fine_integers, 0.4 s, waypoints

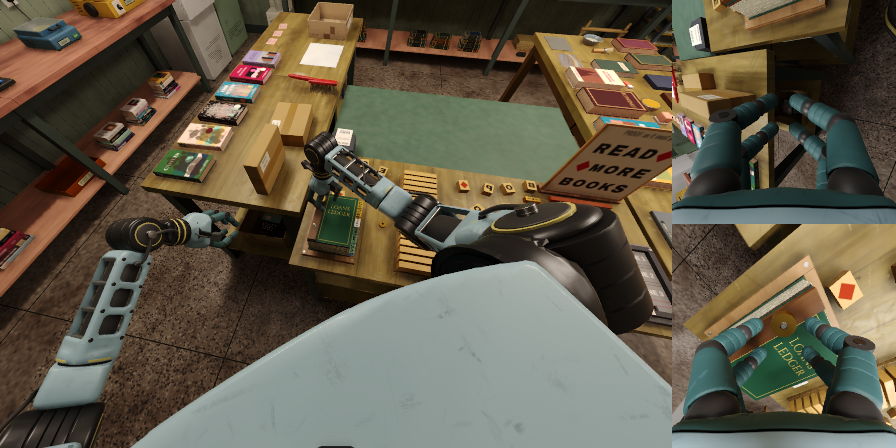R 519 -226 121, 0 0 -100, 29 -96 0, 42, tips 19 -29 131, 19 29 131, -19 29 131, -19 -29 131. L 525 74 188, 27 -54 -80, -63 52 -57, 11, tips 19 13 131, 19 -14 131, -19 -14 131, -19 14 131. Base. Head -30 60. Camera 112 -34 740, 43 -25 -87, -50 -87 0
51871,-22635,12085,31045,4518,54,4186,1858,-2928,13120,1857,2878,13126,-1857,2866,13118,-1857,-2852,13091,52516,7431,18848,-11417,27045,-9888,1093,1856,1343,13113,1857,-1370,13083,-1857,-1371,13084,-1857,1362,13087,0,0,0,-5240,10466

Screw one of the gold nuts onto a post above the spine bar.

53236,-23987,12160,24837,19270,-22,4197,1859,-2983,13118,1857,2907,13119,-1857,2833,13117,-1857,-2837,13089,52514,7455,18844,-11424,27049,-9888,1134,1856,1361,13119,1857,-1385,13128,-1857,-1386,13128,-1857,1375,13132,1,-3,1,-5233,10466
